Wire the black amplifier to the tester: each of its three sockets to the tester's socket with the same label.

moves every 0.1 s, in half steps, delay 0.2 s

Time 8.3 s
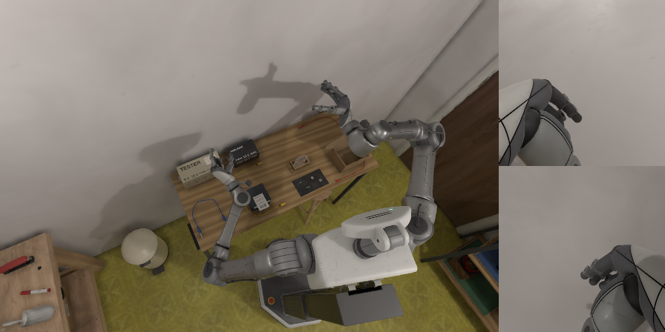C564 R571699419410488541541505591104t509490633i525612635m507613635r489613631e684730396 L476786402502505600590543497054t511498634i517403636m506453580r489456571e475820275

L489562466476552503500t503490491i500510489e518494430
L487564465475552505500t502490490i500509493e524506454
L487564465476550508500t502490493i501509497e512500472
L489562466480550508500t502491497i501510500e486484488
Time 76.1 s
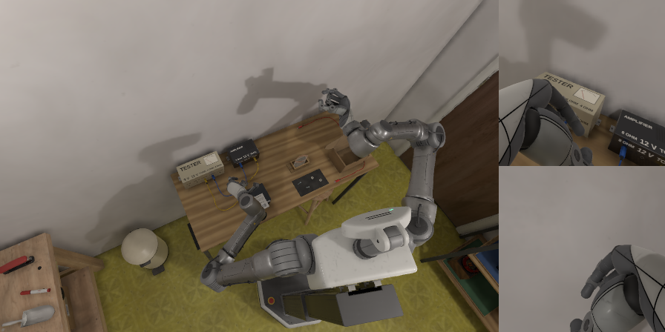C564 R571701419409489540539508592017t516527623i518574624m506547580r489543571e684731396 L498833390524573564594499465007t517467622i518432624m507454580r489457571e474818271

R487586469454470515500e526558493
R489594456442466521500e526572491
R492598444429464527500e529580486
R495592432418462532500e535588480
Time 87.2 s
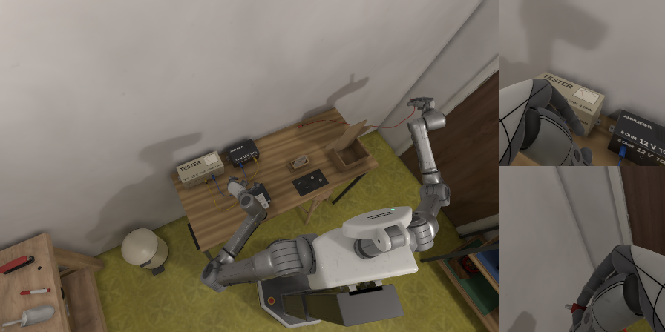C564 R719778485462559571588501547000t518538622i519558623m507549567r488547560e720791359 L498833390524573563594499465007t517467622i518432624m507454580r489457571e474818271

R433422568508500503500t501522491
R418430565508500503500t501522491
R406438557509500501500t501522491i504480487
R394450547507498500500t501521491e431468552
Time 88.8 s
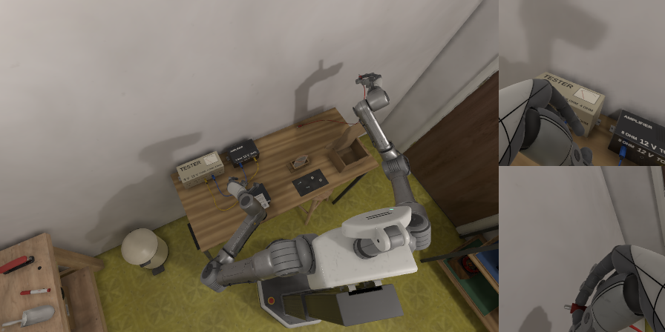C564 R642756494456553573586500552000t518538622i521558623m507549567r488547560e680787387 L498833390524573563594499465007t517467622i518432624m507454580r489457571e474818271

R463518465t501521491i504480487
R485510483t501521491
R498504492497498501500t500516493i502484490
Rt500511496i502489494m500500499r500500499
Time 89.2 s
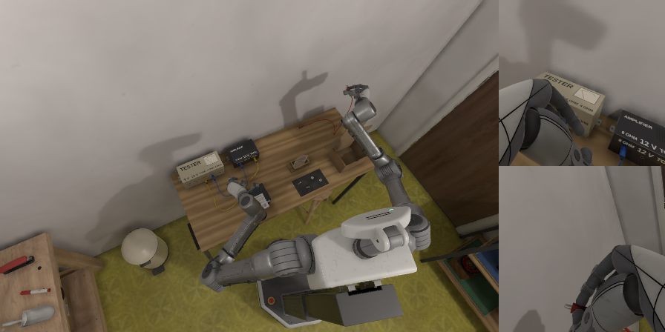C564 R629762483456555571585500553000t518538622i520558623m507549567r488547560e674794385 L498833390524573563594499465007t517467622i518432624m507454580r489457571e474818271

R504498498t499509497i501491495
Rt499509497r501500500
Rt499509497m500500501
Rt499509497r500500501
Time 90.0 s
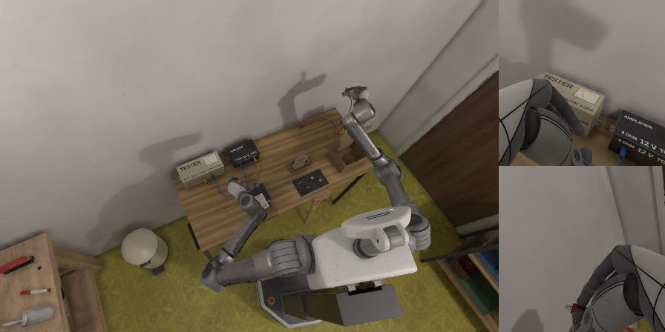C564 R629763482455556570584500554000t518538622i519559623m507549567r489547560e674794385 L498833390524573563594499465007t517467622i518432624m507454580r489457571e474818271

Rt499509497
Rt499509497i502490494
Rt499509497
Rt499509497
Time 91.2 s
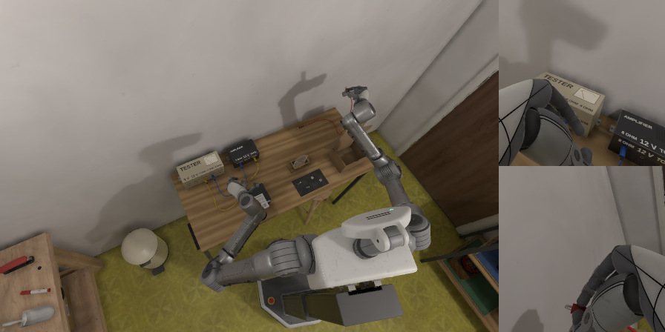C564 R629763482455556570584500554000t518538622i519558623m507549567r489547560e674794385 L498833390524573563594499465007t517467622i518432624m507454580r489457571e474818271

Rt498509497
Rt498509497
Rt498509497
Rt498509497
Rt498509497
Rt497509497
Rt497509497
Rt497509497 B500503503
Rt497509497 B499510508
Rt497509497 B497519516
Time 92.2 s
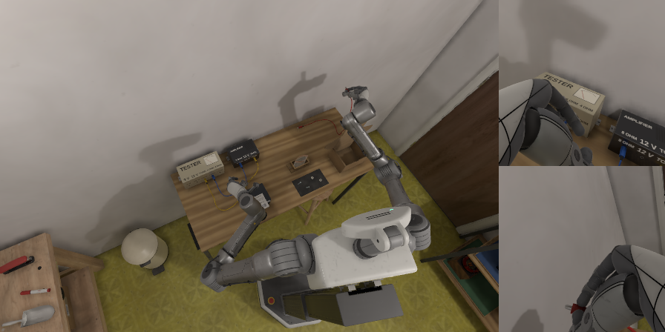C564 R629763482455556570584500554000t518538622i519558623m507549567r489547560e674794385 L498833390524573564594499465007t517467622i518432624m507454580r489457571e474818271

Rt497509497 B496529523
Rt497509497 B495538531
Rt497509497 B493545537
Rt497509497 B491551542
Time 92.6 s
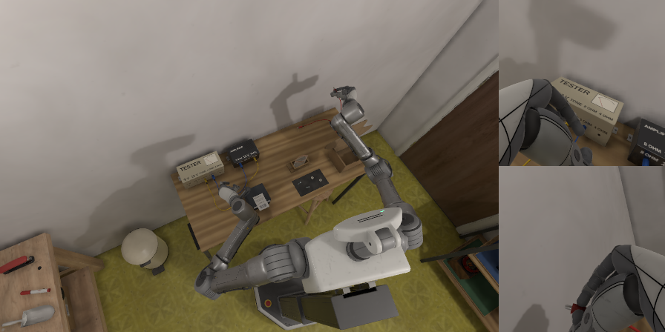C564 R609763481451556567581501558000t518538623i519558623m507549567r489547560e662794386 L483833381520574565595500470007t517467622i518432624m507454580r489457571e467818263

Rt497509497 B491557547
Rt497509497 B490561550
Rt497509497 B489564553
Rt496509497 B488565554
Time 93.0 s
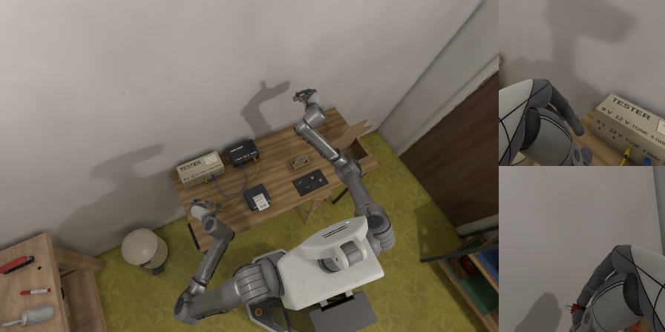C564 R559763473443556560573501568000t518538623i519558623m507549567r489547560e627794386 L448833357512573567599500483007t517467622i518432624m507454580r489457571e449818239

Rt496509497 B489566555
Rt496509497 B489565554
Rt496509497 B489563552
Rt496509497 B490559549
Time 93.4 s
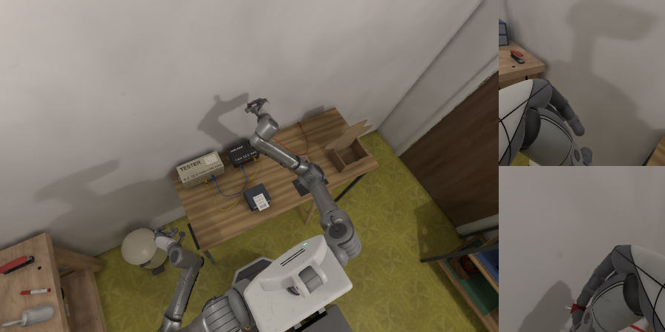C564 R501763453434556550561500579000t517538623i519558623m507549567r489547560e583794379 L409833321501573568600499499007t517467622i518432624m507454580r489457571e430818206

Rt496509497 B491553545
Rt496509497 B492548540
Rt496509497 B494541534
Rt496509497 B496532527
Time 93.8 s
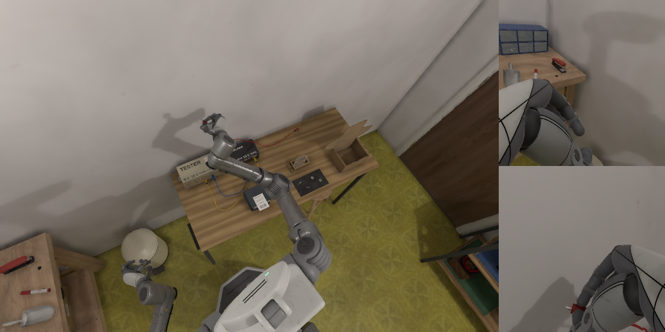C564 R452763428428556541549500587000t517538623i519558623m507549567r489547560e543794366 L381833285492573568599499513007t517467622i518432624m507454580r489457571e417818172

Rt496509497 B497523520
Rt496509497 B498515512
Rt496509497
Rt496509497
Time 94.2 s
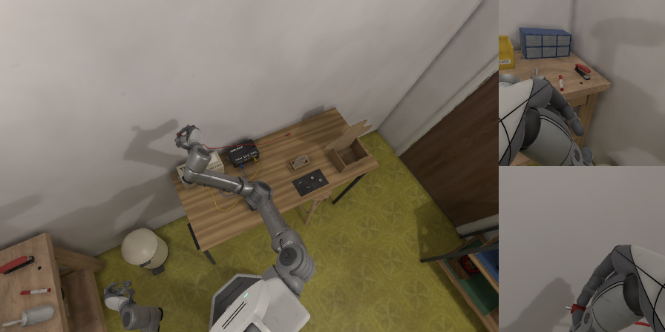C564 R429763413425556535543500590000t517538623i519558623m507549567r489547560e522794356 L368833265487573567598499520007t517467622i518432624m507454580r489457571e412818153

Rt496509497
Rt496509497
Rt496509497
Rt496509497
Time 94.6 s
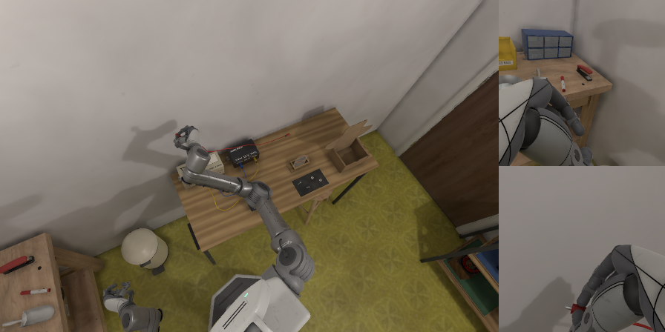C564 R429763413425556535542501591000t517538623i519558623m507549567r489547560e519794355 L369833264486573567598499521007t517467622i518432624m507454580r489457571e412818151

Rt496509497
Rt496509497
Rt496509497
Rt496509497
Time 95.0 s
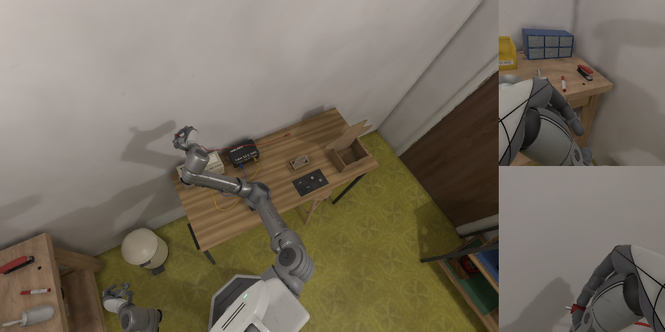C564 R428763412425556535542500591000t517538623i519558623m507549567r489547560e519794355 L368833264486573567598499521007t517467622i518432624m507454580r489457571e412818151

Rt496509497
Rt496509497
Rt496509497
Rt496509497
Rt496509497
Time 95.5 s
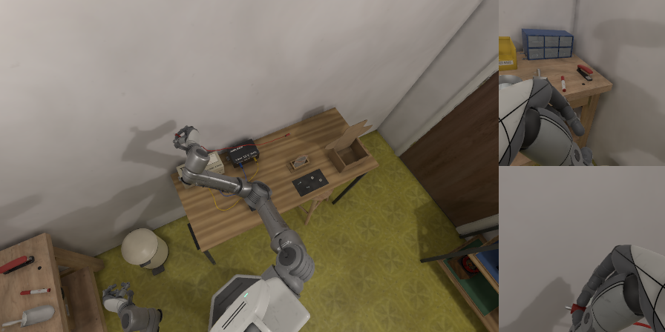C564 R429763413425556535542500591000t517538623i519558623m507549567r489547560e519794355 L368833264486573567598499521007t517467622i518432624m507454580r489457571e412818151

Rt496509497
Rt496509497
Rt496509497
Rt496509497
R504500498t496509497
R508510488498502499500t496509497
R514522476498506496500t496509497
R521538461496508495500t496509497
R529554450496512492500t496510496i502488493
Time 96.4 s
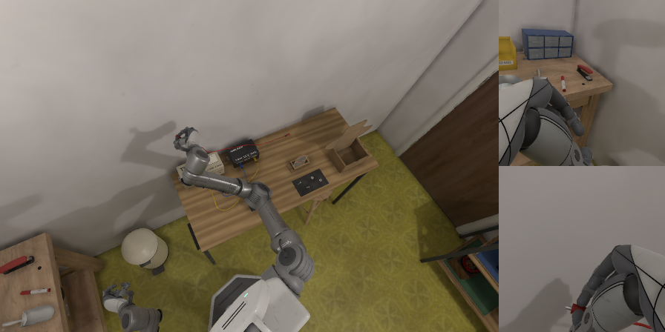C564 R429765411426557535543501590000t517538623i519558623m507549567r489547560e519795355 L368833264486573567598499521007t517467622i518432624m507454580r489457571e412818151

R534566439494514491500t497512495i503486491e510544471
R535572434492516490500t497515494i504484490e511544469
R536576432492516490500t497517493i504483488
R535580434492516490500t497519492i504481487
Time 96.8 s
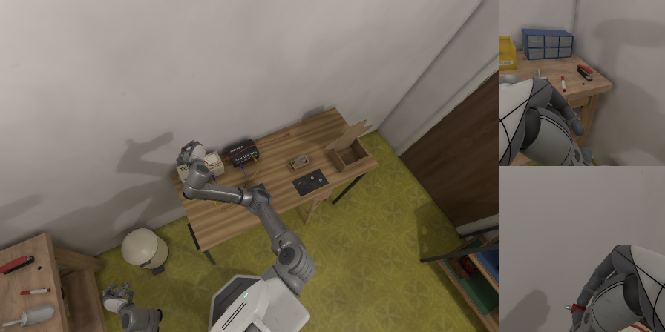C564 R436777400432562540551501586000t518538622i519558623m507549567r489547560e521803350 L368833264486573567598499521007t517467622i518432624m507454580r489457571e412818151

R530584441491516489500t498521491i505479485
R527588446491518489500t498521491e506542458
R526594455490520491500t497521491
R522600464488520492500t498521491
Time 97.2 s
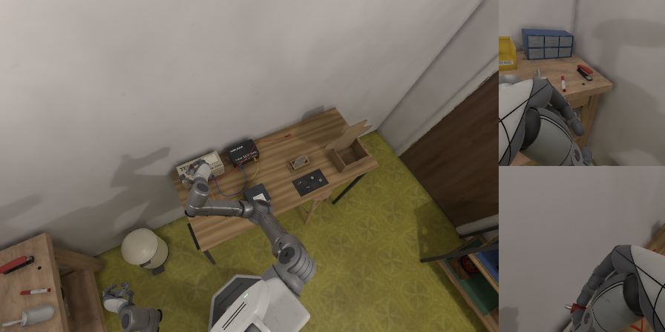C564 R443794387442569544561502579000t518538622i520558623m507549568r489547560e523814341 L368833264486573567598499521007t517467622i518432624m507454580r489457571e412818151

R514602476488520492500t497519492i504481487
R507604486489520495500t497517493i504483488
R500604500488518497500t496511496i503488492m500500499r500500499
R495604514487518498500t496510496i502489493
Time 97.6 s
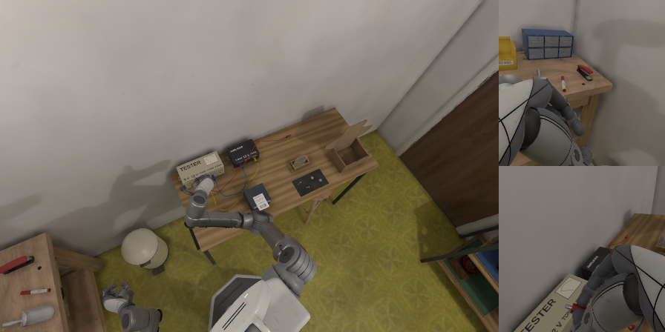C564 R446816381452575546573504569000t518538622i520558623m507549568r489547560e525823330 L368833264486573567598499521007t517467622i518432624m507454580r489457571e412818151

R490600525488518499500t496512495i501487492e483508479
R488600528490518501500t497515494i501486491m500500501r500500501e479500488
R486598532489518502500t497517493i500484490e472496491
R487598534489518502500t498520492i498485490e464492493
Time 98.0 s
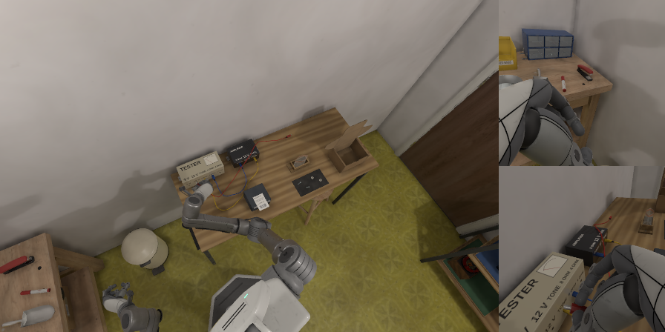C564 R445839384460579546581508557000t517537622i525557622m507549567r489547559e522827322 L368833264486573567598499521007t517467622i518432624m507454580r489457571e412818151

R486590532492514502500t498522491i503480486e465490495
R488582528492510502500t498522491e467486499
R492570523494506501500t498521491
R494558520497504501500t498521491
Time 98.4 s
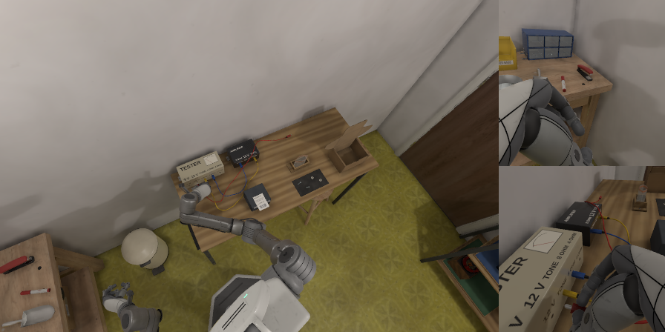C564 R441860391465582544588512547000t518538622i520558623m507549568r489547560e516826321 L368833264486573567598499521007t517467622i518432624m507454580r489457571e412818151

R496546517t498521491
R497532512t498521491
R499516504t498521491
Rt498519492i504482487
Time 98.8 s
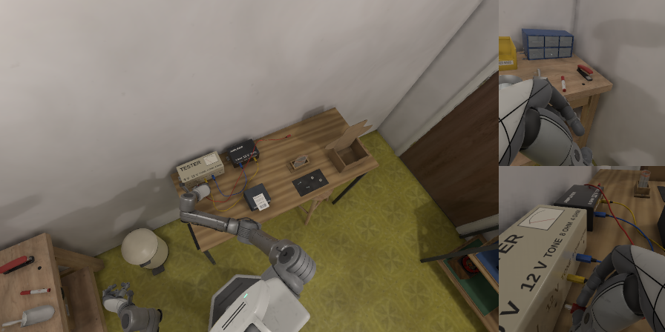C564 R439873395466583544589513544000t518538622i520558623m507549568r489547560e511824320 L368833264486573567598499521007t517467622i518432624m507454580r489457571e412818151

Rt497514495i503486491m500500499r500500499
Rt496509497i502490494
Rt496509497
Rt496509497
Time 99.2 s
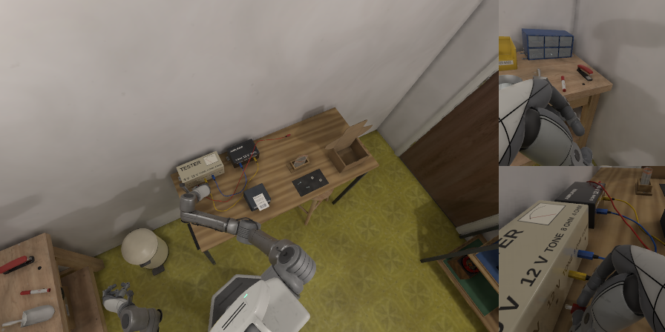C564 R439874395466583544589514544000t517537622i519558622m507549567r489547560e510823320 L368833264486573567598499521007t517467622i518432624m507454580r489457571e412818151

R502498504497500501500t496509497r500500501
R503498507492500497500t496509497i501491494m500500501
R502498508487500494500t496509497
R501496510484500492500t496509497
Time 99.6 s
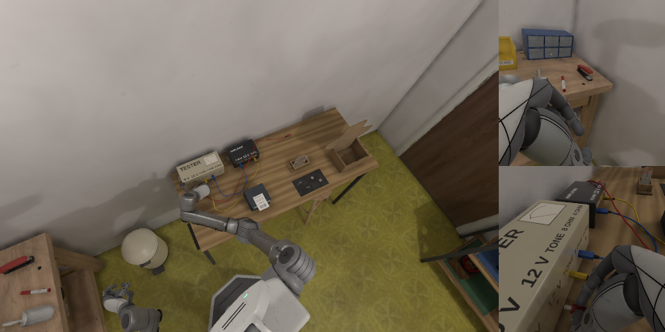C564 R439874396466584542589514544000t517537622i521558623m507549567r489547560e510823320 L368833264486573567598499521007t517467622i518432624m507454580r489457571e412818151

R499496512486500493500t496509497
R499496512491502496500t496509497
R501496510494502498500t496509497
R499496509t496509497
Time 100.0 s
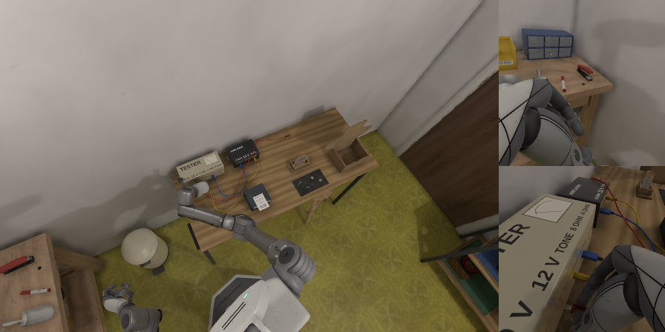C564 R439874398470589534590514542000t517537622i520558622m507549568r489547560e505819323 L368833264486573567598499521007t517467622i518432624m507454580r489457571e412818151

R499498509t496509497
R498498511t496509497
R498498511t497512496i502488493
Rt497514495i502486491
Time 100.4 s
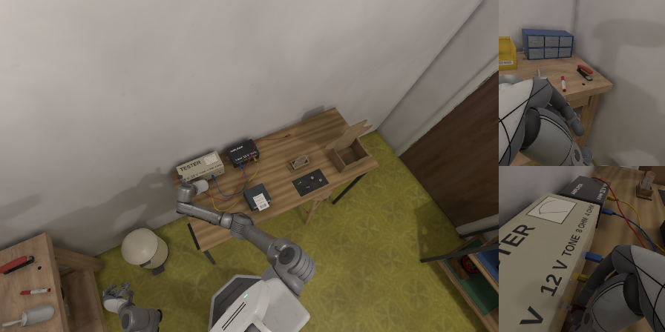C564 R438874399471590532590514541000t517537622i520558622m507549568r489547560e502816324 L368833264486573567598499521007t517467622i518432624m507454580r489457571e412818151

Rt497516494i502484490
Rt498519493i502483489
Rt498521491i502481487
Rt498522491i503480486
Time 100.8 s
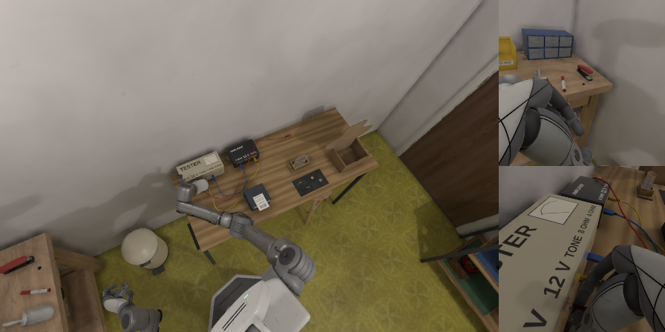C564 R438874400471590532590514541000t517537622i521558622m507549568r489547560e501816325 L368833264486573567598499521007t517467622i518432624m507454580r489457571e412818151

Rt498522491
R501498503t500531485i506473478
R498498506t501533483i507471475
R496498509t501534482i507470474
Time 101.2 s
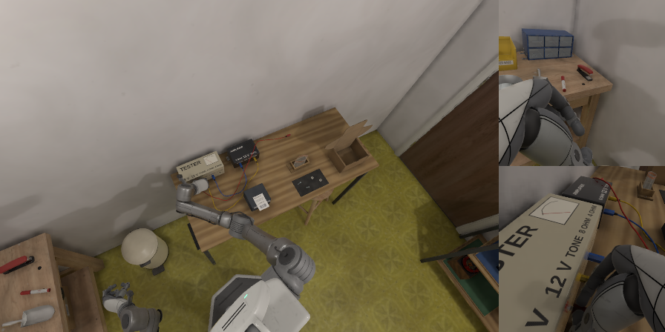C564 R438874400471590532590514541000t518537622i520558622m507549568r489547560e501816325 L368833264486573567598499521007t517467622i518432624m507454580r489457571e412818151

R497498512t501534482
R495498514t501534482
R497496515t501534482
Rt504535481i507470477
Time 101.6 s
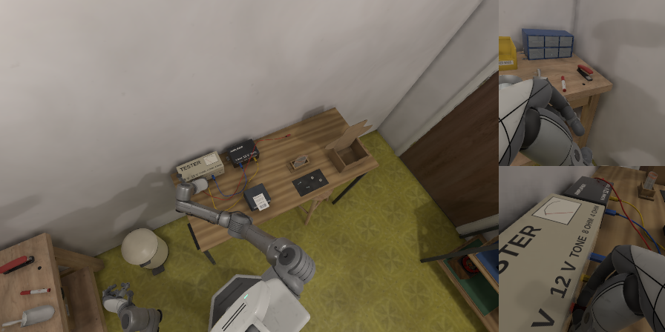C564 R437874401472590532590514541000t518538622i520558622m507549568r489547560e500814325 L368833264486573567598499521007t517467622i518432624m507454580r489457571e412818151

R498496511t504535481
R501496506t504535481
R503498502t504535480i507470476
R504498501t504534480
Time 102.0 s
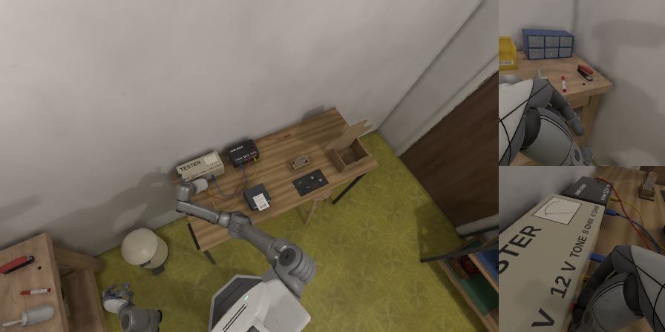C564 R437874401471590532590514542000t518538622i520559623m507549568r489547560e500814325 L368833264486573567598499521007t517467622i518432624m507454580r489457571e412818151

Rt504534480
Rt504534480
Rt504534480
Rt504534480
R503498499t504534480
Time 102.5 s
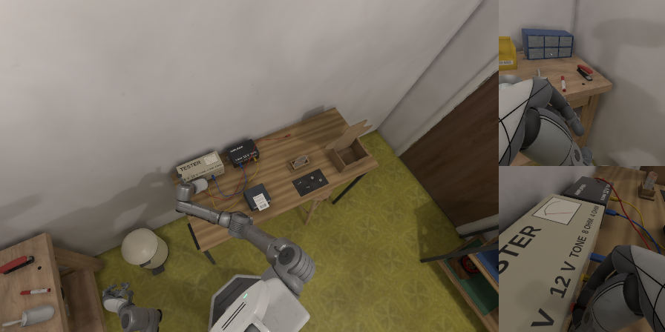C564 R437874401471590532590514542000t518538622i520559623m507549568r489547560e500815325 L368833264486573567598499521007t517467622i518432624m507454580r489457571e412818151

Rt504534480
Rt504534480
Rt504534480
Rt504534480
Rt504534480
Rt504534480
Rt504534480
Rt503525487i505477484 Lt500502500i500498500
Rt500508497i501492496
Rt500499500i500501500
hold
Rt500499500i500501500
Ri500501500
Rt500497500i500504500
Rt499494500i499509500m500499504r500498503
Rm500499506r500499505
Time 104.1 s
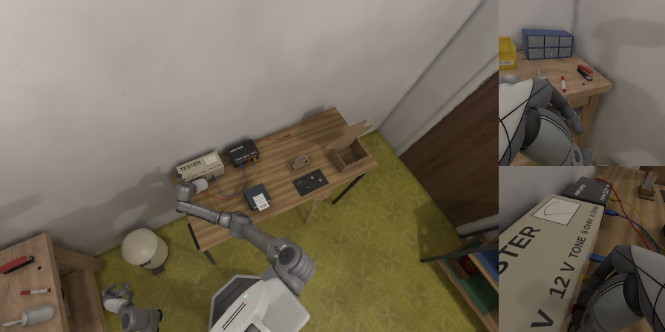C564 R437874401471590532590514541002t517536623i519560623m507549568r489547560e501815325 L368833264486573567598499521010t517468622i518430624m507453580r489457571e412818151

Rt500497500i499504501m500500506r500499506
R504494498t500501500i499502501m500500506r500499506
R506480494m500499506r500499505
R510464492r500498504
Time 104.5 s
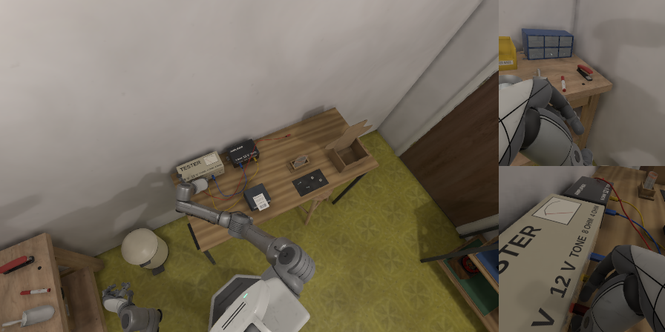C564 R437874401471590532590514541011t516531623i519567623m507548573r489546565e500815325 L368833264486573567598499521010t517468622i518430624m507453580r489457571e412818151

R515448488502496501500m500499503
R525438481504492501500
R549442473508484503500m500500501
R571448466511474505500e611554493
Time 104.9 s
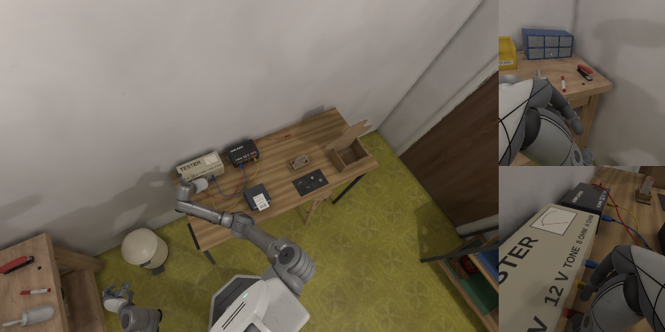C564 R439867399471590532589514543009t517533623i518569624m507547579r489543571e504817325 L368833264486573567598499521010t517468622i518430624m507453580r489457571e412818151

R585454463513468506500e631550492
R586456462513466506500e633540488
R585456463514464507500e632530487
R584456465514464507500e632518487
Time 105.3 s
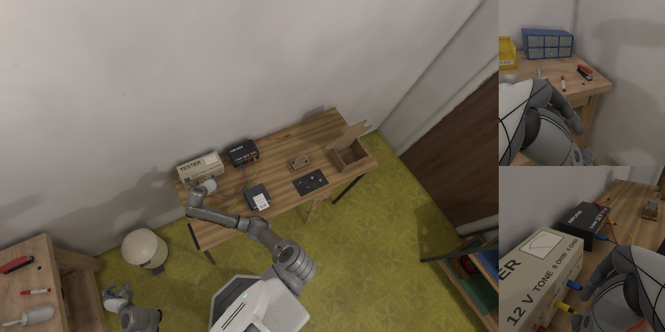C564 R451856392462586533580513558009t517533623i518569624m507547580r489543571e526828323 L368833264486573567598499521010t517468622i518430624m507453580r489457571e412818151

R584456465514466507500e633506486
R585456463514466507500e635496485
R585456463513466506500e637484483
R584458465513466506500e638474482
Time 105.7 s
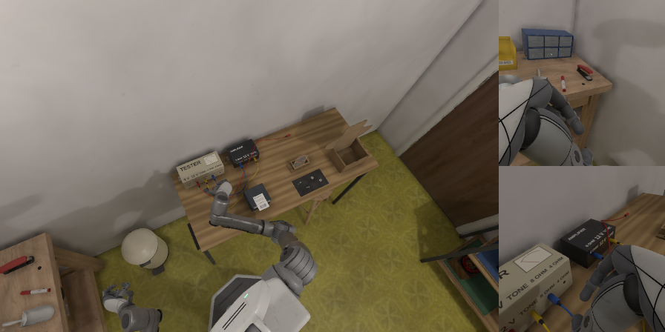C564 R468846385450581531562509578009t517533623i518569624m507547580r489543571e555832320 L368833264486573567598499521010t517468622i518430624m507453580r489457571e412818151

R574460468513468506500e629466481
R563466470511472505500e612462481
R546474478508480506500e582466485
R529484486505488503500e551476489
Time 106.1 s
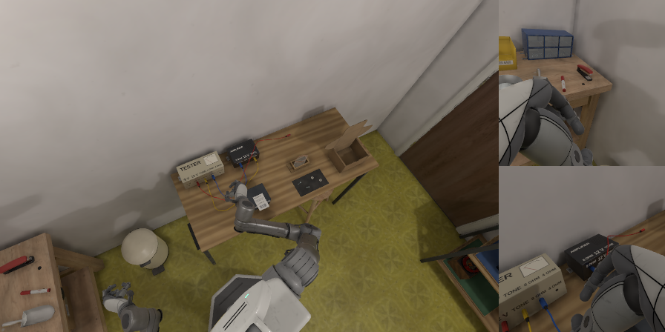C564 R485837377440576525541503591009t517533623i518569624m507547580r489543571e584827316 L368833264486573567598499521010t517468622i518430624m507453580r489457571e412818151

R514492493
R506496499502498501500
hold
hold
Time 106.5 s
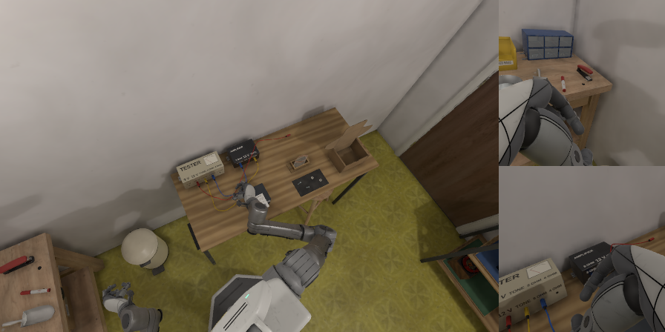C564 R492833374436574522532500595009t517533623i518569624m507547580r489543571e596822313 L368833264486573567598499521010t517468622i518430624m507453580r489457571e412818151

hold
B501495497
B501488492
B502480487
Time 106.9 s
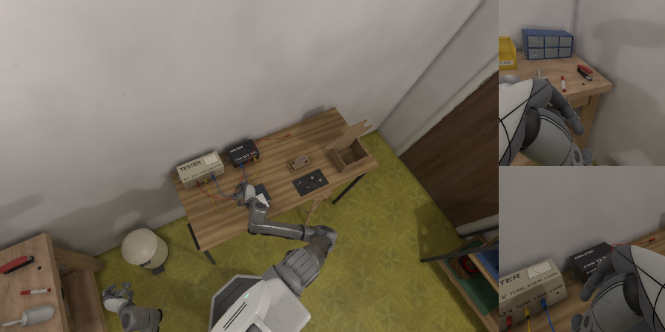C564 R492833374435573522531500595009t517533623i518569624m507547580r489543571e597822313 L368833264486573567598499521010t517468622i518430624m507453580r489457571e412818151

B502472482
B503464477
B503458473
B503452469
